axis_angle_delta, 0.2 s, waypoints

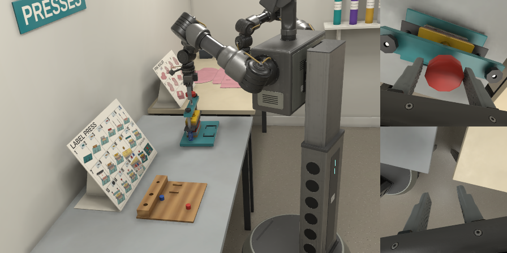R 460 -315 1001, 0 0 -100, 78 -63 0, 42. L 560 61 1015, 0 1 -100, 54 -84 -1, 63. Base. Camera -687 1573 1759, 58 -69 -43, -79 -61 -9

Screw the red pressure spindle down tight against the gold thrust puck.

right position: 0.0 0.0 0.0
left position: 0.0 0.0 0.0; rotation: 0.00 0.00 1.00 26.0
base: 0.0 0.0 0.0
